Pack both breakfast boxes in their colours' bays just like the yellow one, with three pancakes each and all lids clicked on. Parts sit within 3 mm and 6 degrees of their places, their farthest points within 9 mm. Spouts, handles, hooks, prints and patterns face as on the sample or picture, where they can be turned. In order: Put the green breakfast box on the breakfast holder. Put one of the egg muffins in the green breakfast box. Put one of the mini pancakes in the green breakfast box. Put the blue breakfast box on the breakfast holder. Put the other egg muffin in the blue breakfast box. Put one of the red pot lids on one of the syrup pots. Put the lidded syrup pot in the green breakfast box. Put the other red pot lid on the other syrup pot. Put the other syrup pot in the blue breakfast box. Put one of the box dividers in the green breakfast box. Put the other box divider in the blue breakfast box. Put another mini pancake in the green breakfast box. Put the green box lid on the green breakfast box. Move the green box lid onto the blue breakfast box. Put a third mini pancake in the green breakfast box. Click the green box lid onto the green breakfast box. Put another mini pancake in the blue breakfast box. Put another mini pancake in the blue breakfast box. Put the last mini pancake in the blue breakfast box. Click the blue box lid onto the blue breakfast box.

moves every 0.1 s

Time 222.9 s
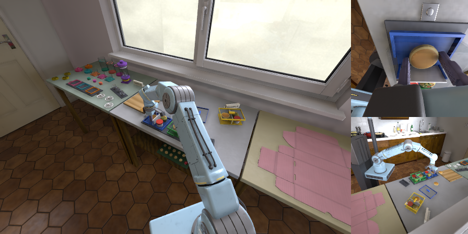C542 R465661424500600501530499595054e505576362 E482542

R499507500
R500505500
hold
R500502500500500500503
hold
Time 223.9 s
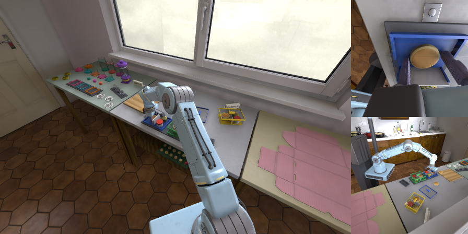C542 R465661424500600501530499595060e505577362 E482542

R499480499
R501468501
R505460503500501500505
R518464511500502500500
R530475520500503500500
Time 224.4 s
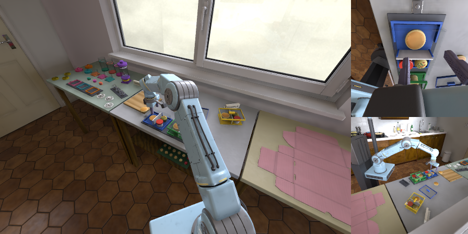C542 R470644427500600501532499595065e508570359 E482542

R538487525499504500500
R540493525499504500500
R541499527500504500500
R541503527500505500500
R540510526500505500500
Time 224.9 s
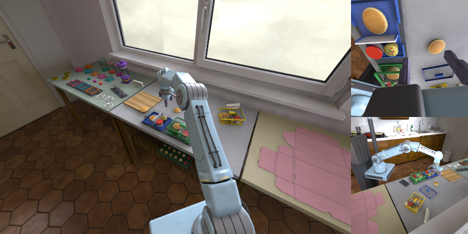C542 R492643441500600500540500592065e517575365 E482542

R537517524500504500500
R530527519500504500500
R520533513499503500500
R510529507500502499500
R504521503
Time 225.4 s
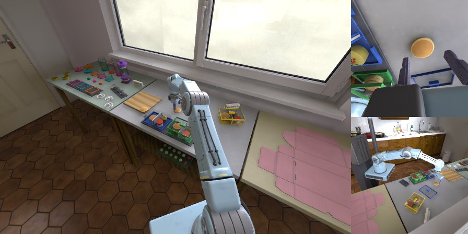C542 R504656448500600500544500590065e523588371 E482542

R500509500500501500500
hold
R500501500
hold
hold
hold
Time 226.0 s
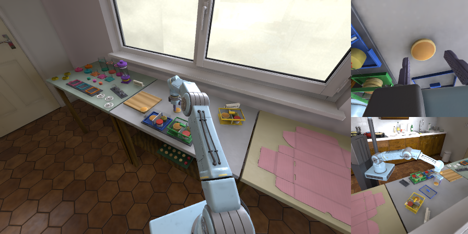C542 R504658448500600500545500589065e523589372 E482542

R500506500501500500500
R500512501
R500515501
R500514501
R500509501
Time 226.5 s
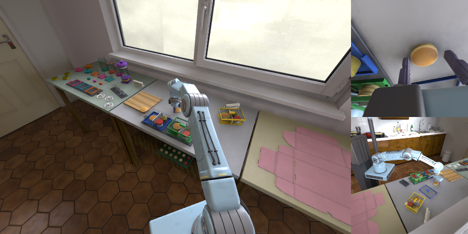C542 R503664449500600500545500589065e523592373 E482542

R501504501
R501501501
R501500501500500500488
R500500500
hold
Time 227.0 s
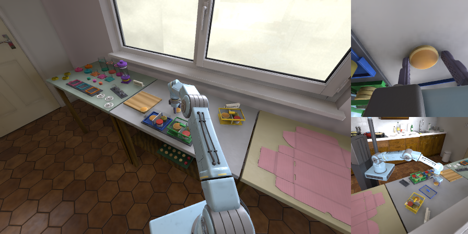C542 R504665449500600500545500589054e523593373 E482542

hold
hold
hold
R500500500500500500511
hold
hold
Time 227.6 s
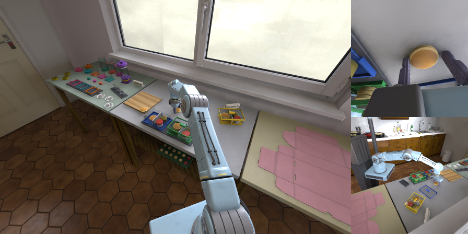C542 R504665449500600500545500589065e523593373 E482542

hold
R500496500
R500489499
R499484499
R499485499
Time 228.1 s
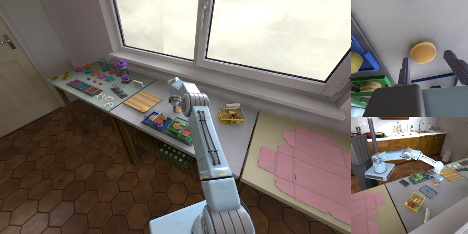C542 R503660449500600500545500589065e523590372 E482542

R499489499
R500494499
hold
hold
R500500500
hold
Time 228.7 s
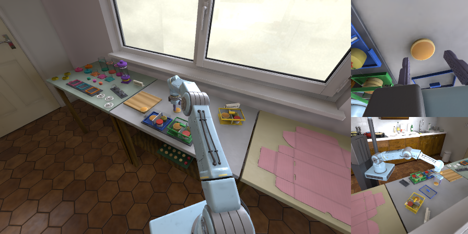C542 R503658448500600500545500589065e523589372 E482542

hold
R500507500
R500513500
R500516500
R500514501
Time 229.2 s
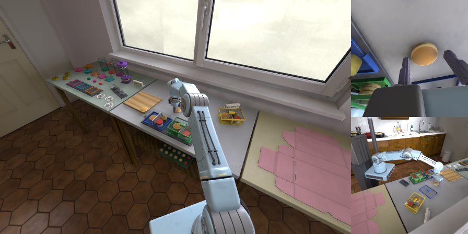C542 R503663448500600500545500589065e523591372 E482542

R501509502
R501504502
hold
hold
R500500500500500501488
hold
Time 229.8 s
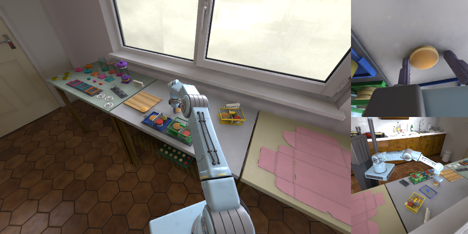C542 R504665449500600500545500589065e523593373 E482542

hold
hold
hold
hold
R500490500
R498478499
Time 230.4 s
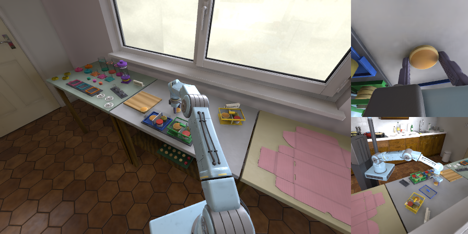C542 R504664449499600500545500589054e523592373 E482542

R493466496
R487461492
R477462486
R468469480
R460482476
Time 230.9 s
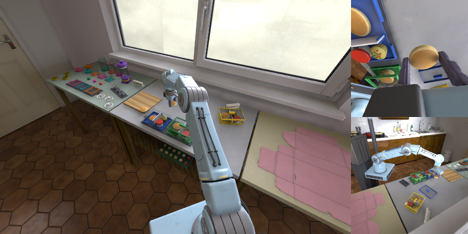C542 R494645443499600500545500589054e519579367 E482542

R458491474
R457498473e483485488
R456501473
R457505474
R462508477
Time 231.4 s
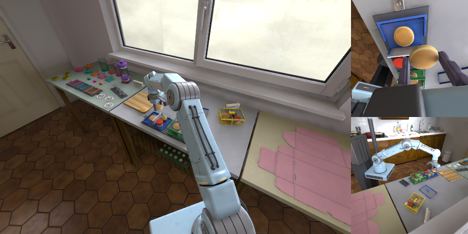C542 R471644429499600500545500589054e508572360 E482542

R475512484
R488514493
R496510498
hold
R500500500
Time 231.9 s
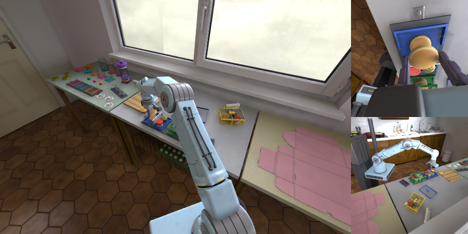C542 R464649425499600500545500589054e504572359 E482542

hold
hold
hold
R501502500
R501506500500501501500
R500515500
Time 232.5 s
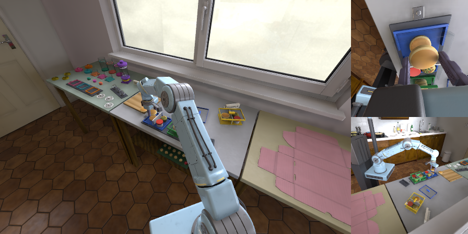C542 R464650425499600500546500589054e505573359 E482542

R500522500500500500500
R500521500
R500514500
R500509500
R500506500
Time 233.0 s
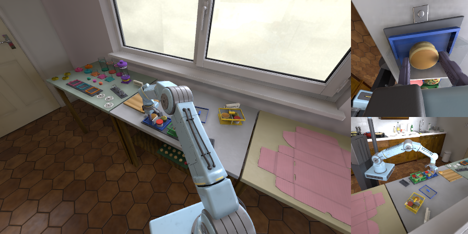C542 R464659425499600500546500589054e504577361 E482542

hold
R500500500500500500503
hold
hold
hold
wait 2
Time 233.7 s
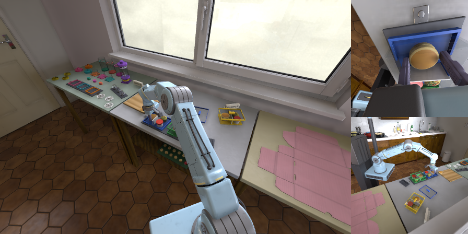C542 R464659425499600500546500589057e504577361 E482542

R500499498500500500503
R499497497
R499490498
R499482500500500500505
R498471503501500502500
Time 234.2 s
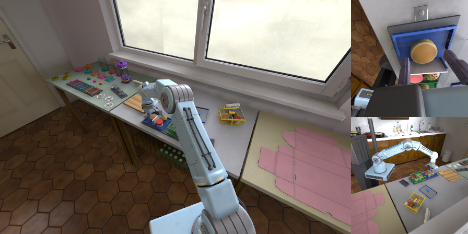C542 R463654424498600501546500589065e504574360 E482542

R495465507502501505500
R487470519504502508500
R477481530506502510500
R471497536506501511500
R471508535506501512500
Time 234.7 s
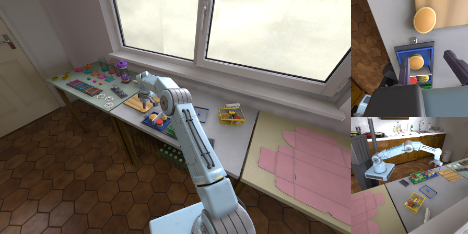C542 R453643437482598509548500588065e503579362 E482542

R475520529506502511500
R479527522506502510500
R486524512504501507500
R493517506502501504500
R496509502
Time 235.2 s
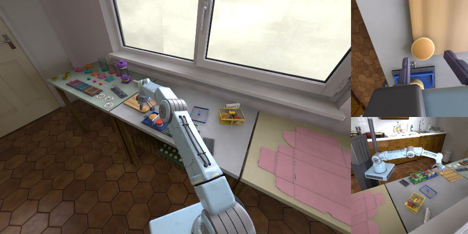C542 R445654446470594517550500587065e500594367 E482542

R498505501
hold
hold
R499507501
R497513503
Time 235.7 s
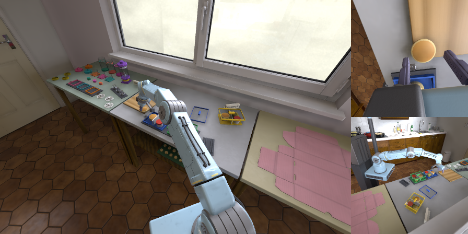C542 R445656446470594517550500587065e500596367 E482542

R496516503
R496514503501499500500
R497509503
R499505502500500500500
hold
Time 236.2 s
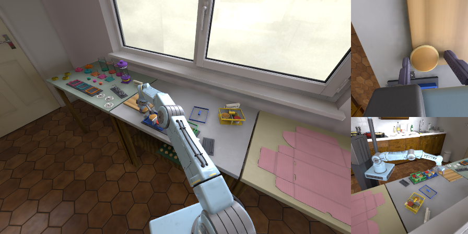C542 R443661447470594517549500587065e498603368 E482542

hold
R500500500500500500488
hold
hold
hold
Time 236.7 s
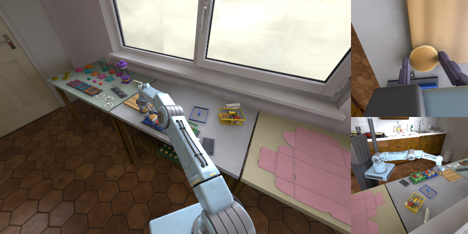C542 R443661447470594517549500587054e498603368 E482542

R500500500500500500497
hold
R500500500500500500508
hold
hold
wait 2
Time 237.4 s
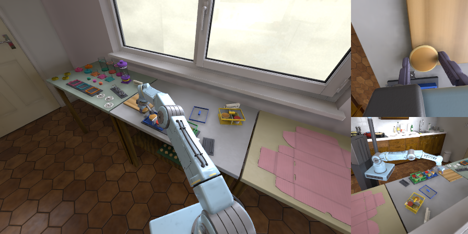C542 R443661447470594517549500587054e498603368 E482542

R500489500
R502476499
R507464492500501500500
R514462485500502500500
R519469479
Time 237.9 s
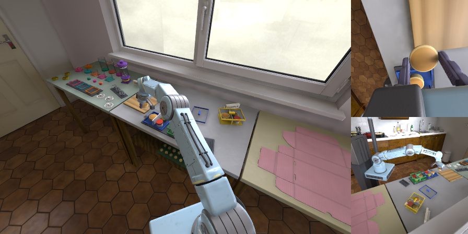C542 R447647443470594518551499586054e502588366 E482542

R523484476500501500500
R524493475
R526497471500501500500
R529502467500502500500
R523508473
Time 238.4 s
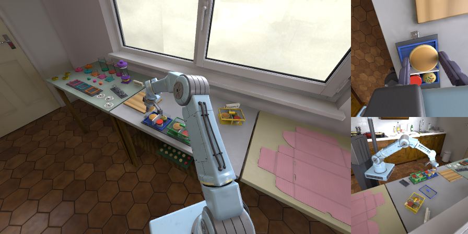C542 R461644428470593520553499585054e516564358 E482542

R511513485e511494498
R502513495499500499500
R501507499
R500503499
hold
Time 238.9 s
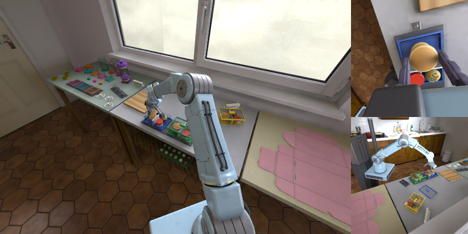C542 R463649425471594519553499585054e518562357 E482542

hold
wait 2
R500503500
R500506500
R500511500
R500515500
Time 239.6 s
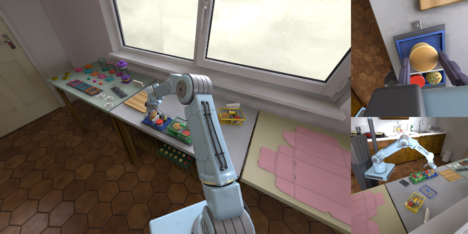C542 R463651425471594519553499585054e518564358 E482542

R500514500
R500510500
R500506500
R500503500
R500501500
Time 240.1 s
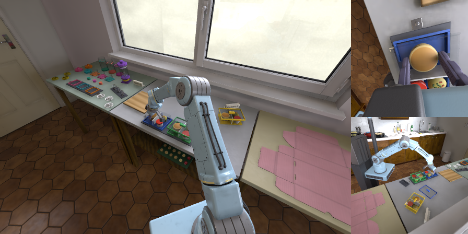C542 R463656425471594519553499585054e517566359 E482542

R500501500500500500510
R500501500500500500503
hold
hold
hold
hold
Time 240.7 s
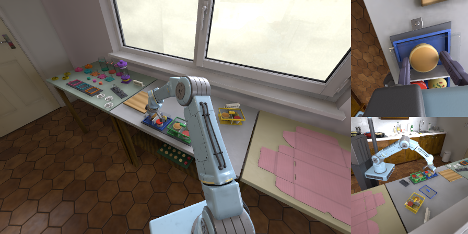C542 R463656425471594519553499585057e517566359 E482542

R500498500500500500503
R499495499
R499487499
R501479499500501499466
R510472502499506498500
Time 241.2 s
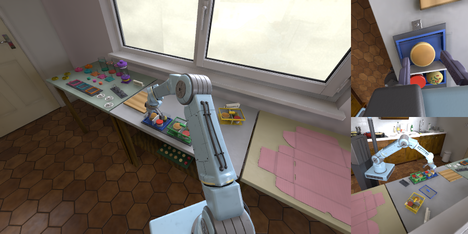C542 R463649425472594519555499584054e517563357 E482542

R520471505498512498500
R530480508498516497500
R537489510497517497500
R540495511496518497500
R543498512496518497500
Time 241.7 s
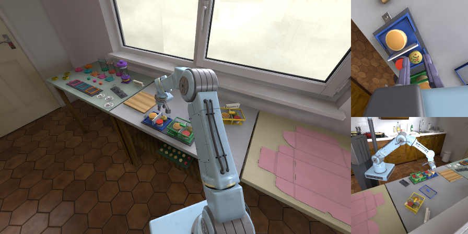C542 R481641430483596521577500563026e520557353 E482542

R541500511496518497500
R541500511496518497500
R541500510496518497500
R542501510496518498500
R542501511496518498500
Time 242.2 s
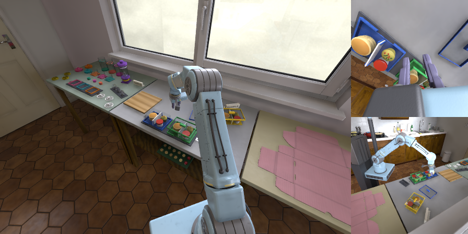C542 R504641435494598518594500534026e524558354 E482542

R541500511495518498500
R540500510495518499500
R541501510496518499500
R541501510496518499500
R539502510495517500500
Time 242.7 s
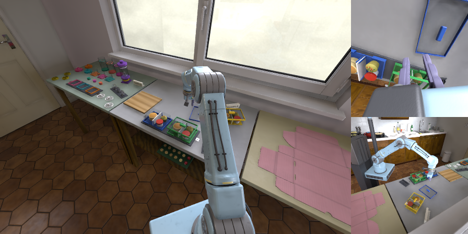C542 R526642440500600510600500501026e530562359 E482542

R540505510495518500500
R539510509495518501500
R532516508496517501500
R528522507496516501500
R515522504497511501500
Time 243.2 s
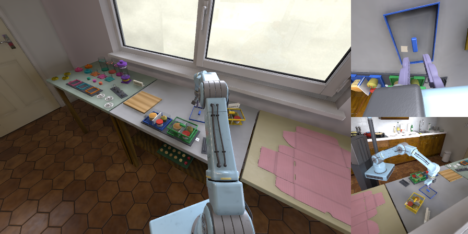C542 R543650445500600501595500470026e537574366 E482542

R506518502499506500500
R501510500
R500505500
R500501500500500500500
hold
hold
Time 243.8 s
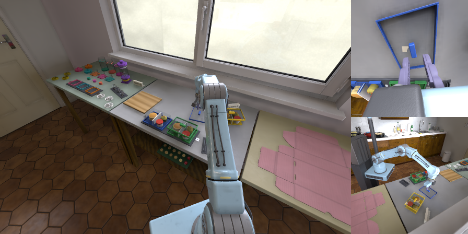C542 R544654445500600501594500467026e538577368 E482542

R500508500
R500516500
R500520499499501501500
R500518499
R501513499500500500500
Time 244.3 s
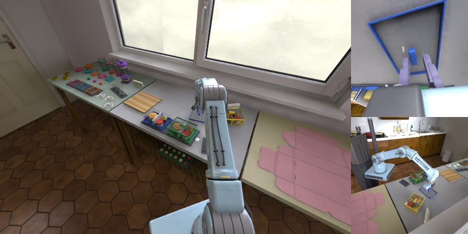C542 R544661445499600500594501466026e538580370 E482542

R502505500
hold
R501500500500500500474
hold
hold
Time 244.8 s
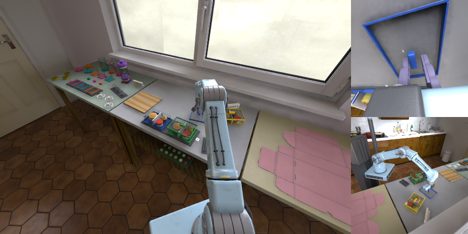C542 R545662445500600500594500466017e539581370 E482542

hold
hold
hold
hold
hold
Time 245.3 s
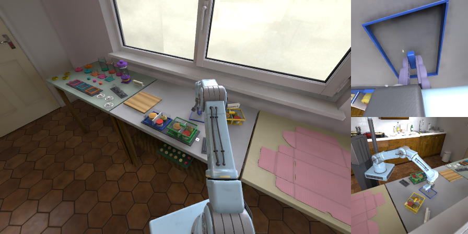C542 R545662445500600500594500466012e539581370 E482542

R500489500500498500500
R499478500500494500500
R496467499500489500500
R492463497500484499500
R485461495501482499500
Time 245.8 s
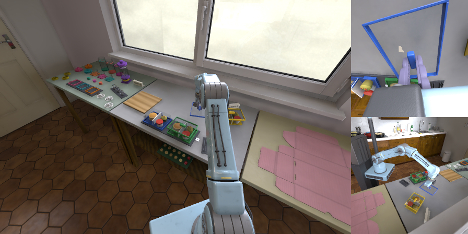C542 R543650444500600500598500481012e538575367 E482542

R477465493501481499500
R470474491500481499500
R465481489500481500500
R460490487501481500500
R459495487501482500500
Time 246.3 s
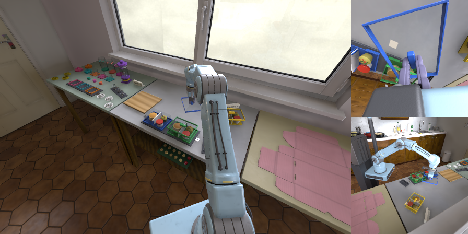C542 R526637439501600502599499517012e531564360 E482542

R458498487501482500500
R459500487501481499500
R458500487501481499500
R457500487501481500500
R458500487501481500500
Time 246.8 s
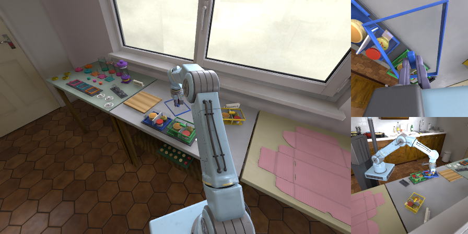C542 R503636432501600504586497550012e522559355 E482542

R459500487501482500500
R458501487501482500500
R458503487501481500500
R461507488501482500500
R465511490501483500500
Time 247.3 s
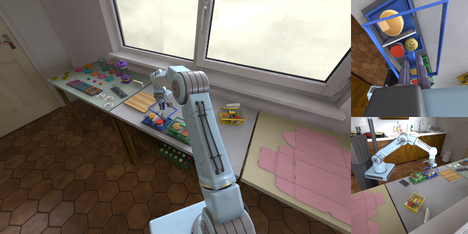C542 R481638425499600506564496577012e514559353 E482542

R475514494500488501500
R488514498500493500500
R496511500500497500500
R498505499
hold
